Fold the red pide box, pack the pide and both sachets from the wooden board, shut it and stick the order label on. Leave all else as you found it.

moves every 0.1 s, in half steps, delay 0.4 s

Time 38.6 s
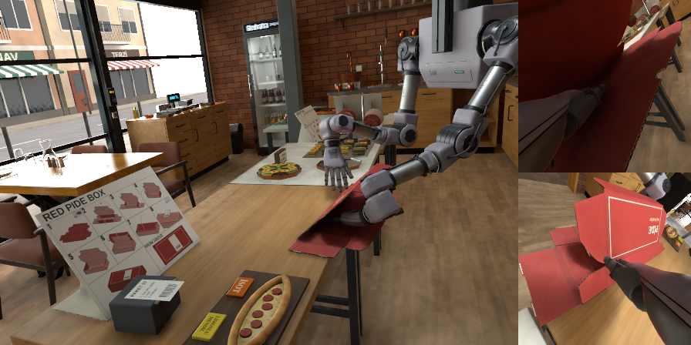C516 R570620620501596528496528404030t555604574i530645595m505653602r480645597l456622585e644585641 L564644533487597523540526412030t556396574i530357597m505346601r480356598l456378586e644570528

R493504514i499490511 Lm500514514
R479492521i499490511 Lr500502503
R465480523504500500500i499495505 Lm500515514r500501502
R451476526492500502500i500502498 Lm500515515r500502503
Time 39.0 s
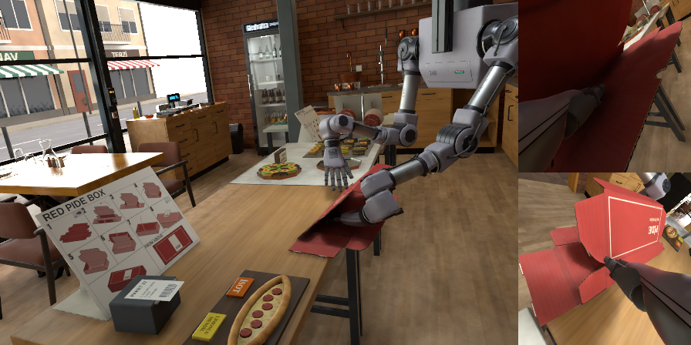C516 R570620620501596528496528404030t555604574i530644595m505653602r480645597l456622585e644585641 L564644533487597523540526412030t556396574i530356596m505346601r480356598l456378586e644570528

R443482532480502501500i501505495
R446494538474506501500i501507493 Li499503504
R452506538474510501500i501506493 Lm500516515r500503503
R463512533478510503500 Li499504504
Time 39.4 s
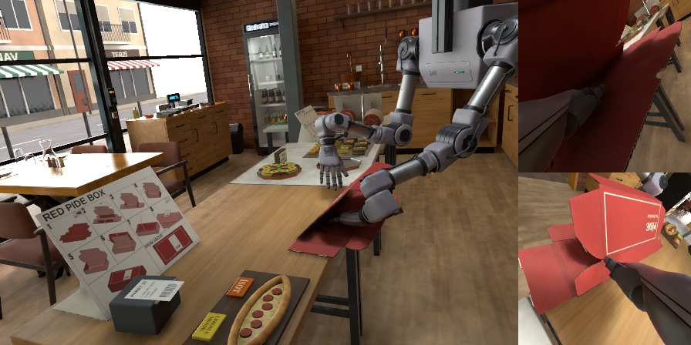C516 R564618623501596529495529405025t555604574i529634606m505653602r480645597l456622585e639584643 L564644533488597522540526412031t556396574i530356596m505346600r480355597l456378586e643570529

R469514525484508501500 Li499503504m500516516
R475514519490504502500 Li499503504m500516515
R477512515 Lr500502503
R479512513496500502500 Li499506506
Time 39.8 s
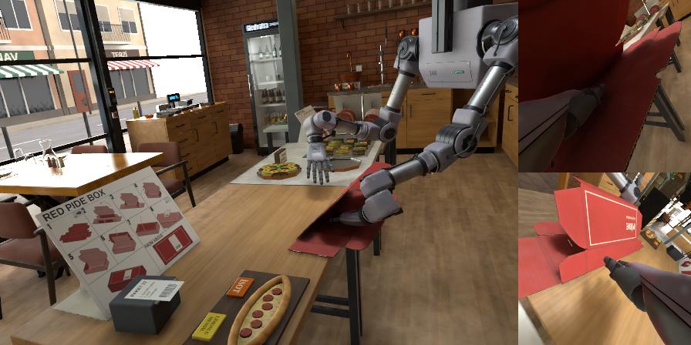C516 R553617629502599513491513401029t555604574i530642598m505653602r480645597l456622585e630581659 L564644533487597522540526412031t556396574i530356596m505346601r480356598l456378586e643570529

R481512515 L510522508i499507507m500517516
R492514540496504500500 L507512514i499506505r500502502
R507514564496508500500 L503502518i500503502r500503503
R521514587496512502500 L501494524r500501501
